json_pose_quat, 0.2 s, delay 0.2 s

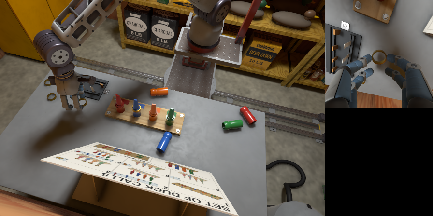R 858 -410 944, 2 -5 -100, 93 36 0, 32, tips 18 -23 147, 18 25 147, -18 22 146, -18 -22 146. Camera 1188 -26 1583, -52 -8 -85, -26 96 6
{"arm": {"position": [0.858, -0.410, 0.944], "rotation": [0.025, 0.567, 0.823, -0.015], "gripper": 0.032, "thumb": [0.018, -0.023, 0.147], "index": [0.018, 0.025, 0.147], "middle": [-0.018, 0.022, 0.146], "ring": [-0.018, -0.022, 0.146]}}

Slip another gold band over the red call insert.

{"arm": {"position": [0.831, -0.326, 1.002], "rotation": [0.024, 0.567, 0.823, -0.015], "gripper": 0.028, "thumb": [0.018, -0.022, 0.147], "index": [0.018, 0.023, 0.146], "ring": [-0.018, -0.022, 0.147]}}
